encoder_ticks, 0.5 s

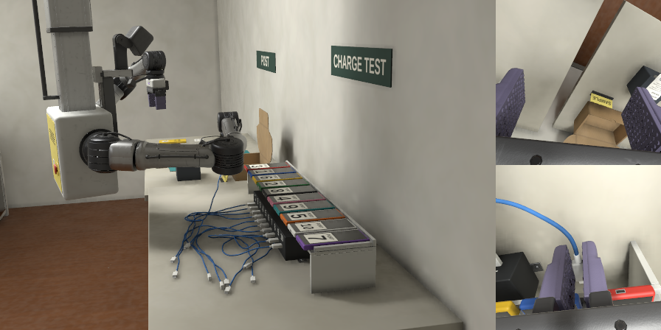R joints 86 29 -78 102 88 -100 87, 509 -91 129, 0 0 -100, 25 97 0, 12. L joints 123 51 -79 124 129 -107 81, 330 207 347, 0 0 -100, 0 100 0, 94. Torso joints 256. Base. Camera -247 -1973 613, 39 89 -23, 91 -41 -3
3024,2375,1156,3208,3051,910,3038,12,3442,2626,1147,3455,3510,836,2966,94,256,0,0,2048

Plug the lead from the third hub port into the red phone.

3023,2316,1149,3121,3034,916,3010,0,3442,2626,1147,3454,3510,836,2966,94,256,0,0,2048
